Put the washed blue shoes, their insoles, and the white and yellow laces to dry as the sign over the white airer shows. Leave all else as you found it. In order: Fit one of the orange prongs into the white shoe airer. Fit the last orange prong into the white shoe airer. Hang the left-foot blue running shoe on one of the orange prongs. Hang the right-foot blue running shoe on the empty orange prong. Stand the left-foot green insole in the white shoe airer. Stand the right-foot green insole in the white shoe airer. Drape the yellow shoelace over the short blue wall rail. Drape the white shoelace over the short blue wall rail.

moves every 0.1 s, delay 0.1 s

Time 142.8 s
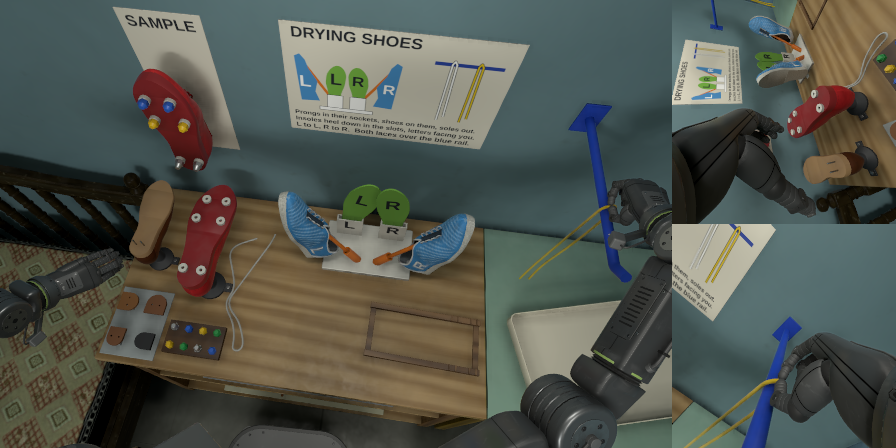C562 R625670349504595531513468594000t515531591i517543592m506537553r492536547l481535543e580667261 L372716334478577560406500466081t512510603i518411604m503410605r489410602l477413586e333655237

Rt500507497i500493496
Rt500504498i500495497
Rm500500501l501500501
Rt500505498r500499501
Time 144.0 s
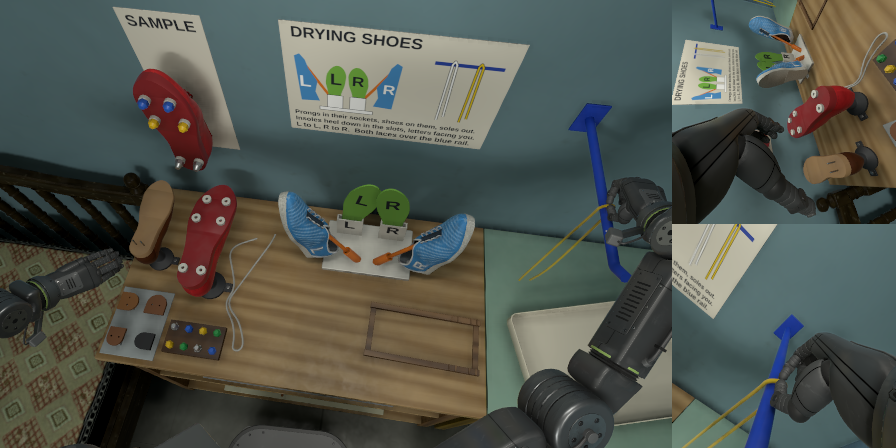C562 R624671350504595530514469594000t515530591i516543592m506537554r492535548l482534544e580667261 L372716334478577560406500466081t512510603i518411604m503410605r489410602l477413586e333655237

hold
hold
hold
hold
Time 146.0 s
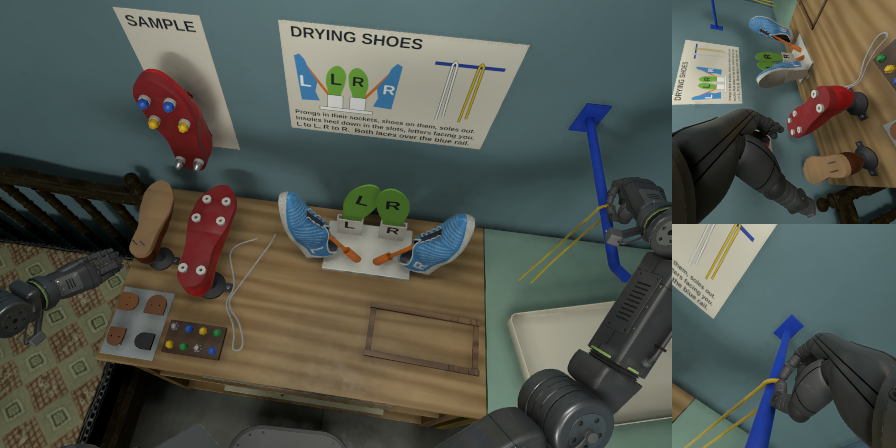C562 R624671350504595530514470594000t515530591i516543592m506537554r492535548l482534544e580667261 L372716334478577560406500466081t512510603i518411604m503410605r489410602l477413586e333655237

hold
hold
hold
hold
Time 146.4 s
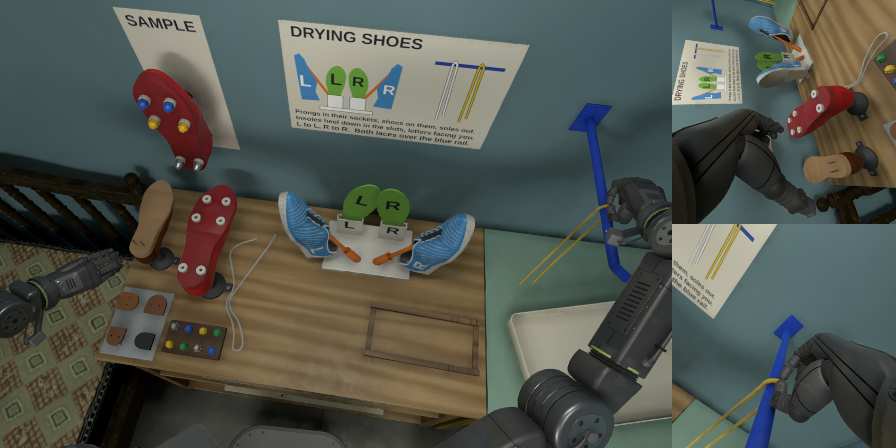C562 R624671350504595530514470594000t515530591i516543592m506537554r492535548l482534544e580667261 L372716334478577560406500466081t512510603i518411604m503410605r489410602l477413586e333655237

hold
hold
hold
hold
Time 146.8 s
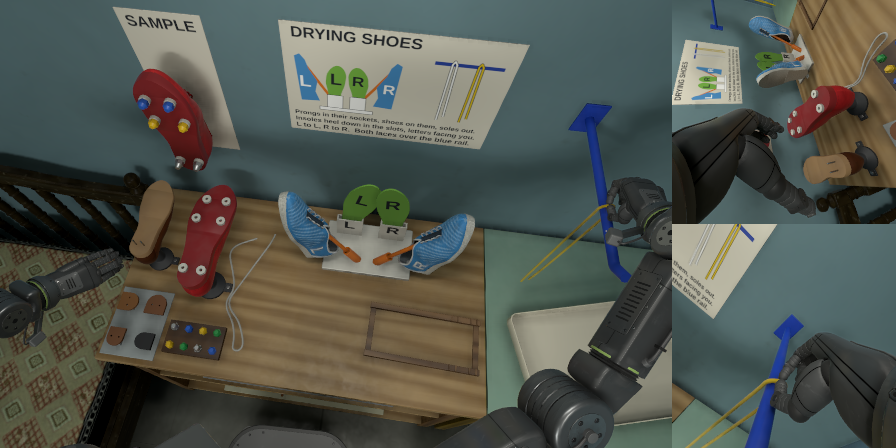C562 R624671350504595530514470594000t515530591i516543592m506537554r492535548l482534544e580667261 L372716334478577560406500466081t512510603i518411604m503410605r489410602l477413586e333655237

hold
hold
hold
hold
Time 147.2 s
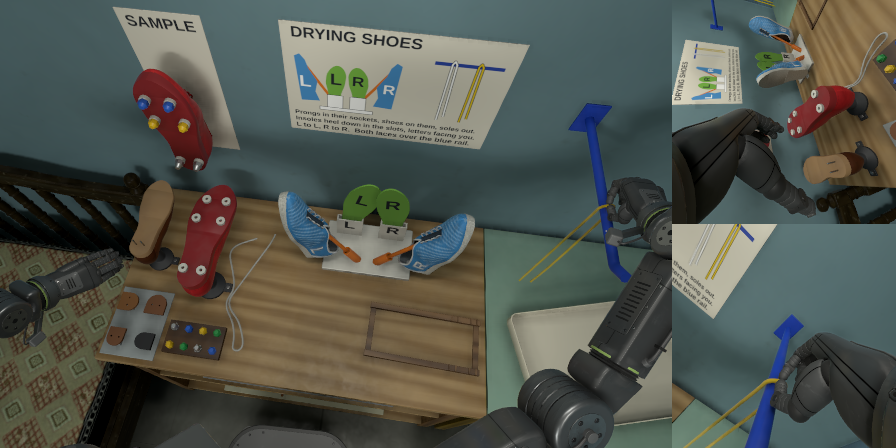C562 R624671350504595530514470594000t515530591i516543592m506537554r492535548l482534544e580667261 L372716334478577560406500466081t512510603i518411604m503410605r489410602l477413586e333655237

hold
hold
hold
hold
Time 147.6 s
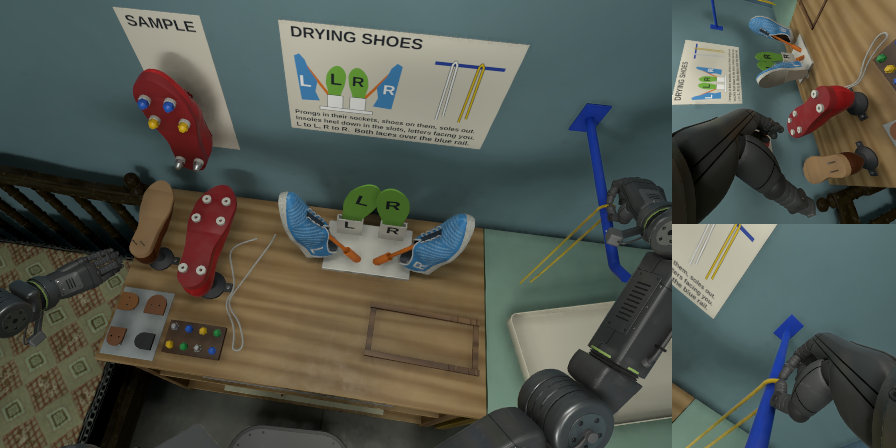C562 R624671350504595530514470594000t515530591i516543592m506537554r492535548l482534544e580667261 L372716334478577560406500466081t512510603i518411604m503410605r489410602l477413586e333655237

hold
hold
hold
hold
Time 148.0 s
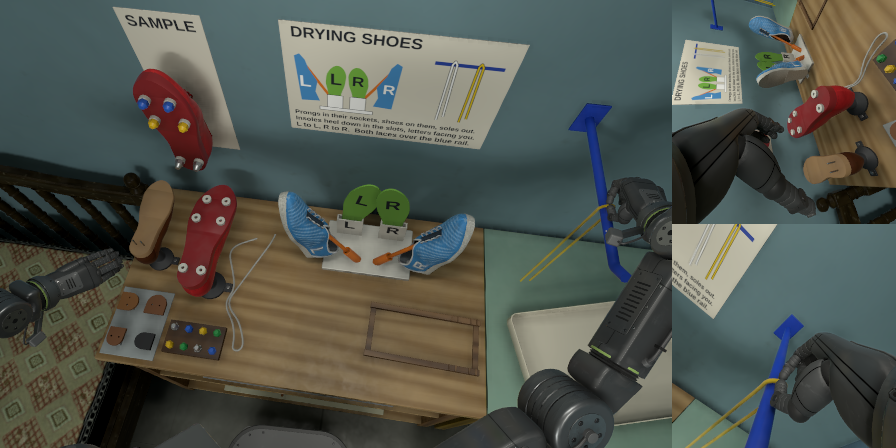C562 R624671350504595530514470594000t515530591i516543592m506537554r492535548l482534544e580667261 L372716334478577560406500466081t512510603i518411604m503410605r489410602l477413586e333655237

hold
hold
hold
hold
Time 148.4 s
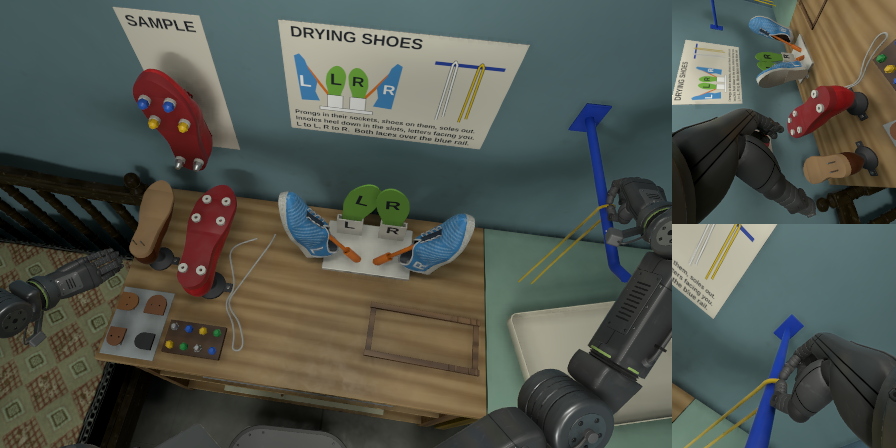C562 R624671350504595530514470594000t515530591i516543592m506537554r492535548l482534544e580667261 L372716334478577560406500466081t512510603i518411604m503410605r489410602l477413586e333655237

hold
hold
hold
hold
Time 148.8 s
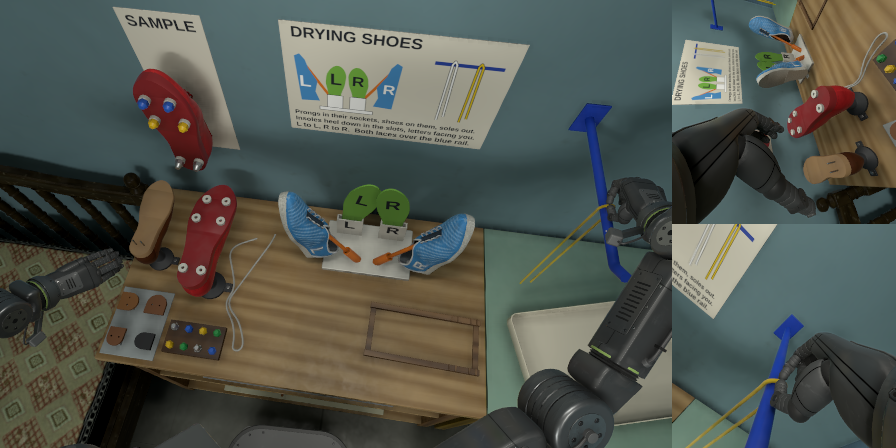C562 R624671350504595530514470594000t515530591i516543592m506537554r492535548l482534544e580667261 L372716334478577560406500466081t512510603i518411604m503410605r489410602l477413586e333655237

hold
hold
hold
hold
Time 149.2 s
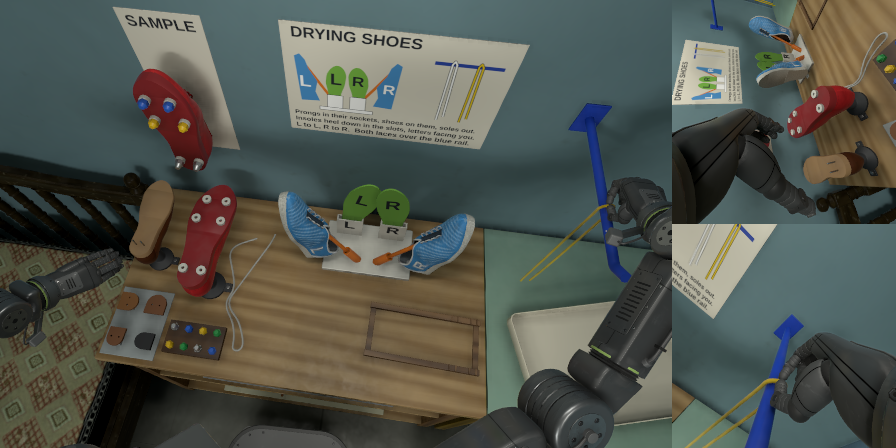C562 R624671350504595530514470594000t515530591i516543592m506537554r492535548l482534544e580667261 L372716334478577560406500466081t512510603i518411604m503410605r489410602l477413586e333655237

hold
hold
hold
hold
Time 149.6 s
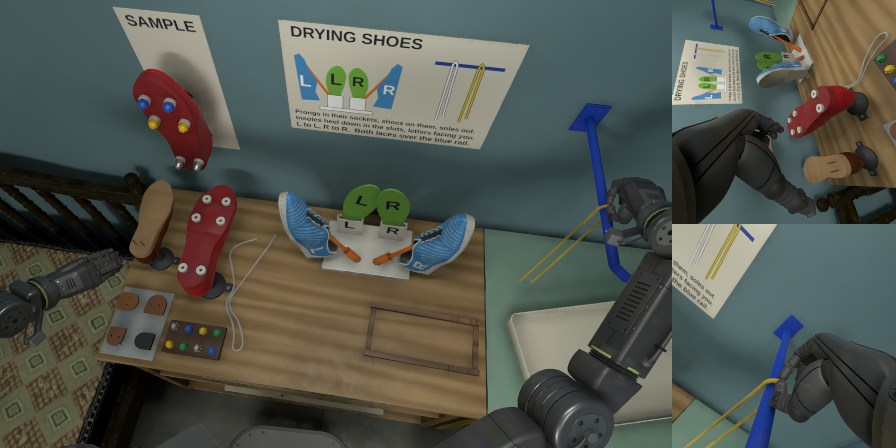C562 R624671350504595530514470594000t515530591i516543592m506537554r492535548l482534544e580667261 L372716334478577560406500466081t512510603i518411604m503410605r489410602l477413586e333655237

hold
hold
hold
hold
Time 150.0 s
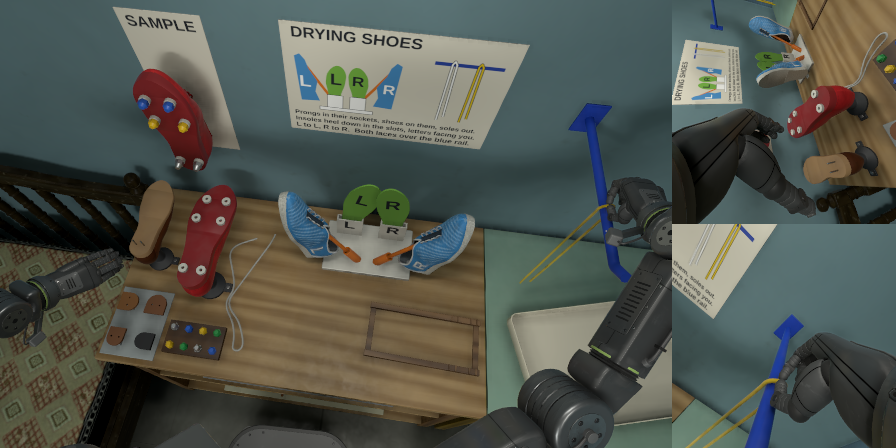C562 R624671350504595530514470594000t515530591i516543592m506537554r492535548l482534544e580667261 L372716334478577560406500466081t512510603i518411604m503410605r489410602l477413586e333655237

hold
hold
hold
hold
hold
